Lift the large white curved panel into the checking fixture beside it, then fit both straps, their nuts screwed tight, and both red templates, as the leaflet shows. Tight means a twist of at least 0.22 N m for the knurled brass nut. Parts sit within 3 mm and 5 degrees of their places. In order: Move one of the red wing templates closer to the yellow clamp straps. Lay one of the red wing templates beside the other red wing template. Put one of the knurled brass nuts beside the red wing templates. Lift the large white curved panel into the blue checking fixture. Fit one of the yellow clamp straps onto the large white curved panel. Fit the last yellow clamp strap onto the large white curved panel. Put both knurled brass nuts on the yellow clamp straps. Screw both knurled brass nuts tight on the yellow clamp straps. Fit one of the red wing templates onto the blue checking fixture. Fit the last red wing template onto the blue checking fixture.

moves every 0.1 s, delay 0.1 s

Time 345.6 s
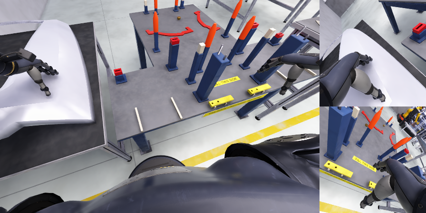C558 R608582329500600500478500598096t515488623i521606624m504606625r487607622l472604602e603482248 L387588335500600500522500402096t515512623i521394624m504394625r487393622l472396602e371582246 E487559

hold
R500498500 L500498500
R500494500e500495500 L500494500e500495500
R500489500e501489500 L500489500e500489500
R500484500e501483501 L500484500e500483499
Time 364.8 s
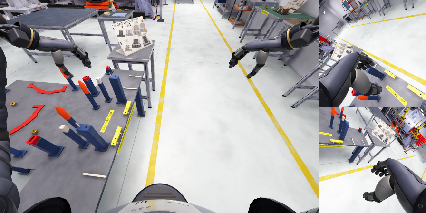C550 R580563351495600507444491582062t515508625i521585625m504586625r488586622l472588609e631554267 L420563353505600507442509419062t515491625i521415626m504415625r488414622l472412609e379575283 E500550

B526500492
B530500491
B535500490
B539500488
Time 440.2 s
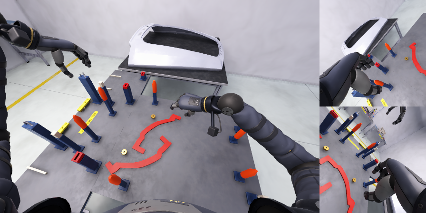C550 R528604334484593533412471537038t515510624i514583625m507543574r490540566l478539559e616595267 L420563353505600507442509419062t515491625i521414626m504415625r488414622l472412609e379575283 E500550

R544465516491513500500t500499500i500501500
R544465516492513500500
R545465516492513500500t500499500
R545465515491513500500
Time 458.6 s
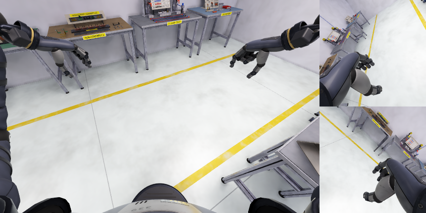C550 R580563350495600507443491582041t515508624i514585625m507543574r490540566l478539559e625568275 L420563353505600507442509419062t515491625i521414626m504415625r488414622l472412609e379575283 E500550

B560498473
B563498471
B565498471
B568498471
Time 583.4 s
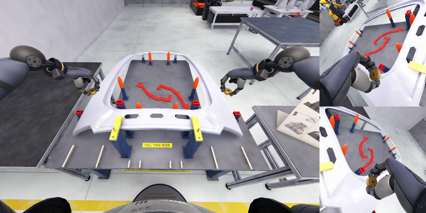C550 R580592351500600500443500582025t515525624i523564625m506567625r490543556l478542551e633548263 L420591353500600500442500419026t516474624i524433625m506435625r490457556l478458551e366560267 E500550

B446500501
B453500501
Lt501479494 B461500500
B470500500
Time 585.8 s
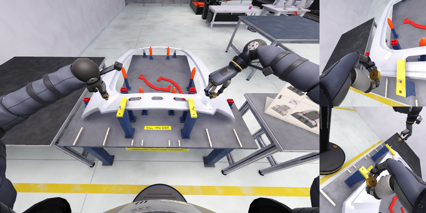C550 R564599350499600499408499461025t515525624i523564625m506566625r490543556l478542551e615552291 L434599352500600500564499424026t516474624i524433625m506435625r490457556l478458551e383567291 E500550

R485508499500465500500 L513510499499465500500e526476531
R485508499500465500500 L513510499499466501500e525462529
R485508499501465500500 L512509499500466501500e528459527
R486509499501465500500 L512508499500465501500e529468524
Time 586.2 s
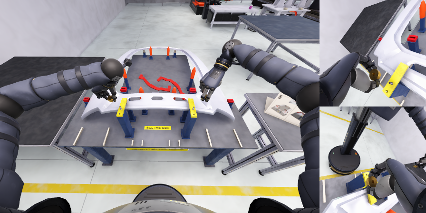C550 R557602350499600500440499420025t515525624i523564625m506566625r490543556l478542551e602553302 L440604351500600499594500466026t516474624i524433625m506435625r490457556l478458551e394553303 E500550

R486508499500465499500e470495518 L512508499500465500500e531477520
R485508499500465499500e470487517 L512510499500465500500e530484517
R484509499500465500500e471481514 L512513499500467500500e528491514
R484509499501465500500e472484512 L509516499500476500500e521493510
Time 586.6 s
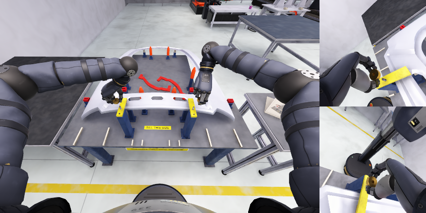C550 R551606349499600499490499401025t515525624i523564625m506566625r490543556l478542551e589549310 L445609351500600499598500517026t516474624i524433625m506435625r490457556l478458551e407546310 E500550

R486511498501467500500e476494509 L505519499500486500500e514498507
R490515498500476500500e483504506 L502512499500494500500e506501503
R494518499500485500500e489507504 Le502500501
R498513500 L500500500
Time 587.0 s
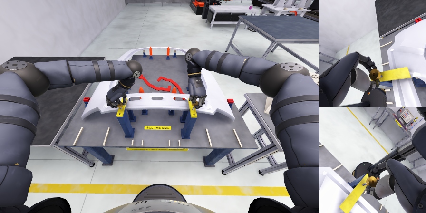C550 R546613349500600500527500404025t515525624i523564625m506566625r490543556l478542551e582549313 L447614351499600499595501530026t516474624i524433625m506435625r490457556l478458551e411546312 E500550

R500504500500498500500
hold
R500499499
hold
R501502500 L499502500
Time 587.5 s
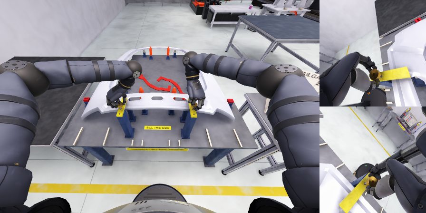C550 R546614349500600499529500404025t515525624i523564625m506566625r490543556l478542551e581549313 L446614351500600499595501530026t516474624i524433625m506435625r490457556l478458551e411546312 E500550

R503505500 L498505501e501496500
hold
L499502501
R500501500 L500502500m500510496
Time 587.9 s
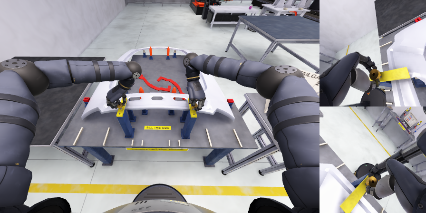C550 R547616349500600499529500404025t515525624i523564625m506566625r490543556l478542551e581550313 L446616351500600499595501530026t516474624i524433625m506435625r490457556l478458551e412545312 E500550

R500503500 L500503499e501497500
R500504500 L500503499e503495501
R500504500 L500503500e502494500
Le501497500
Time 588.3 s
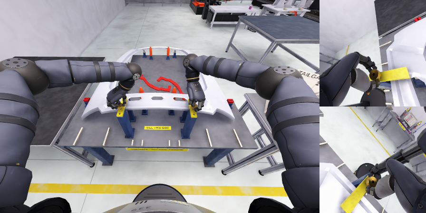C550 R547617350500600499529500404025t515525624i523564625m506566625r490543556l478542551e581551313 L446617351500600499595501530026t516474624i524434625m506435625r490457556l478458551e413544313 E500550

hold
hold
hold
hold
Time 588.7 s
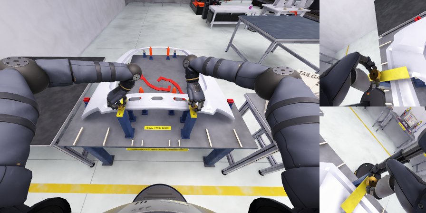C550 R547618349500600499529500404025t515525624i523564625m506567625r490543556l478542551e581551313 L446618351500600499595501530026t516474624i524434625m506435625r490457556l478458551e413543313 E500550

hold
L501500500
hold
L500500500
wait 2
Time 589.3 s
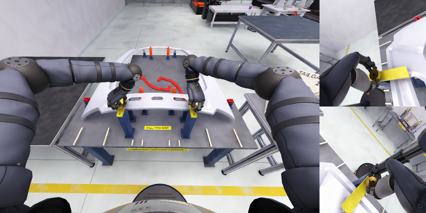C550 R547618349500600499529500404025t515525624i523564625m506567625r490543556l478542551e581551313 L446618351500600499595501530026t516474624i524434625m506435625r490457556l478458551e413544313 E500550

R500501500t501523493i499489497m500489497 L500500500t502477493i498512497m499511495e501497500
R500502500 L500501500e504494501
R500503500m500489496 L501502500e504495501
R500503500500504500500m499488495 L500503500500504500500e502494500
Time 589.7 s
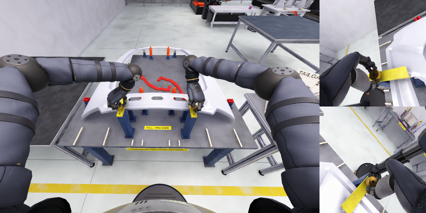C550 R547618350500600499529500404025t514526624i524564626m507567626r490543556l478542551e581552313 L446618351499600499595501530025t516474624i524434626m506435625r490457556l478458551e414542313 E500550

R500502499500525500500 L499502500500524499500e493490496
R500500498500547500500 L499500500500546499500
R499500498500556500500t504523493e532504487 L499500500500557500500
R498500498500558500500 L499500501500559500500
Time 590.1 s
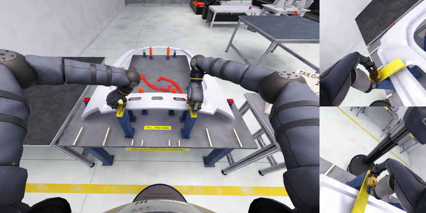C550 R546619349500600500471500404025t514526624i524563626m506567626r490543556l478542551e589554310 L445619352500600499596500472025t516474624i524434625m505435625r490457556l478458551e407537310 E500550

R498499498500559500500e547500474 L499500501500558499500
R498499499500559501500 L499500500500558499500
R497500499500558500500e545495467 L499500500500558499500e452512465
R497500499500558500500 L499500500500557499500
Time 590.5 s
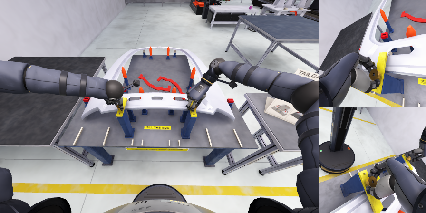C550 R546619348501600499408500461025t515526624i524563626m506566625r490543556l478542551e608553298 L445619352500600499540499408025t516474624i524434626m505435625r490457556l478458551e389536297 E500550

R497499500501553501500e534489469 L499500500500553499500
R498499500501548501500 L499500500500548499500
R497499500500541501500 L499500501500541499500
R498499500500533501500e506476491 L499500500500532499500
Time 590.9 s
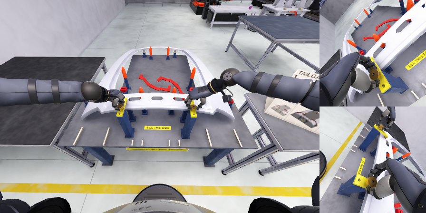C550 R545619349500600500405500533024t515525624i524563626m506566625r490543556l478542551e619548287 L445619352499600499468499405025t517474624i524433626m505435625r490457556l478458551e378537286 E500550

R498500501500527500500 L499500500500526499500e500490497
R498500501500524499500 L499500500500524499500
R498499500500523500500e500492498 L499500501500523500500t500477493i498513496m501510497e500500500
R498500500500524500500e503506497 L499500501499523500500e496515499
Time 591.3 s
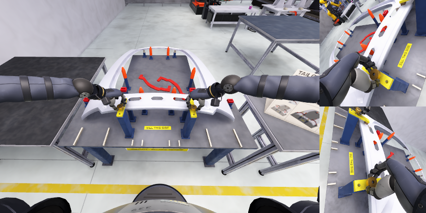C550 R545619349500600500424500565024t515525624i524563625m506566625r490543556l478542551e619540286 L445619352500600500435500424025t517474624i524433626m506436625r490457556l478458551e378534285 E500550

R498500500500526500500e503515498 L499500501499525500500
R498500501500527500500e504519498 L499500501500527499500
R498500501500527500500 L499500500500527499500
R498500502499529499500 L499500500500529500500
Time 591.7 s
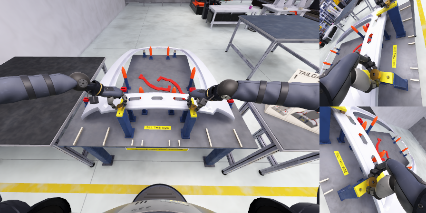C550 R544619349499600500455500589024t514525624i524562625m506566625r490543556l478542551e620546285 L445619352500600500411500454025t516474624i525434626m506435625r490457556l478458551e376543286 E500550

R498500502499537499500 L499500500500537500500
R499500502500545499500 L499501501499545500500
R499500503500552499500t505524492e471507530 L500501501499551500500e529512532
R500500503499557499500 L500500500499556500500
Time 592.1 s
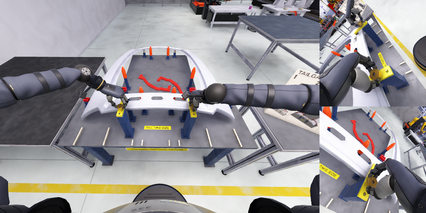C550 R544619350499600500518501598024t514525624i524562625m506566625r490543556l478542551e612549294 L446619352500600500401500516025t516474624i525433626m506435625r490457556l478458551e384550295 E500550

R500500503499559499500e457508534 L500501500499559500500e544507538
R500500503499559499500 L500501500499559500500
R501500502499559499500e457508527 L500501500500559500500e547501529
R501500501499559499500e457490524 L500501500500559501500
